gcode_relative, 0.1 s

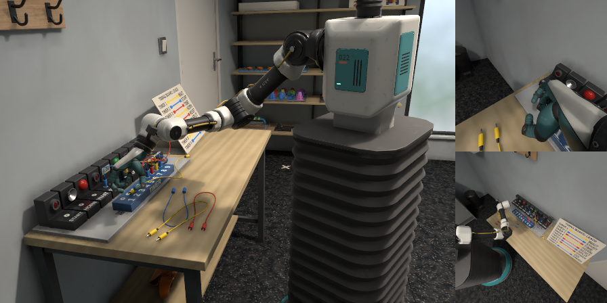R 502 -461 833, 20 37 -91, 87 -50 -1, 14, tips 17 26 106, 18 67 108, 6 44 74, -10 40 66, -22 39 59. Base. Camera 987 433 1307, -67 -66 -34, -69 72 -3

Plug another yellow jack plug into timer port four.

G91 G1 X0.0 Y0.0 Z0.0 A0.0 B0.0 C0.0 S13.1
M100 (thumb) 1.0 0.7 0.1
M100 (base) 0.0 0.0 -0.2
